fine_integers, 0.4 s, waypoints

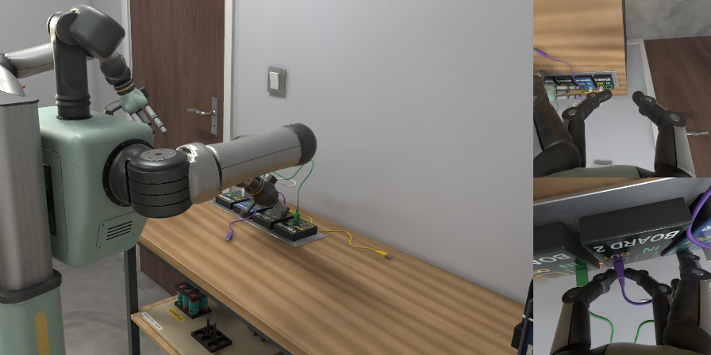R 719 -36 834, 77 -6 -64, 19 97 13, 8, tips 0 -16 143, 23 83 143, 0 10 146, -23 82 143. L 526 357 1041, 41 -15 -90, 34 94 0, 29, tips 0 24 145, 23 -103 129, 0 -23 147, -23 -103 129. Base. Camera -530 -946 1427, 75 59 -30, 62 -78 4
71924,-3625,83387,2845,22474,520,835,0,-1622,14329,2303,8292,14302,0,983,14572,-2303,8245,14295,52646,35659,104124,4699,26555,-1038,2947,0,2435,14507,2303,-10268,12887,0,-2283,14661,-2303,-10311,12857,0,0,0

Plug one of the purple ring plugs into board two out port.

71927,-3844,83300,2865,22489,523,2734,0,-2277,14548,2303,10277,12893,0,2225,14636,-2303,10246,12895,52719,35670,104045,4704,26563,-1021,2966,0,2374,14497,2303,-10275,12880,0,-2217,14653,-2303,-10361,12891,15,3,0
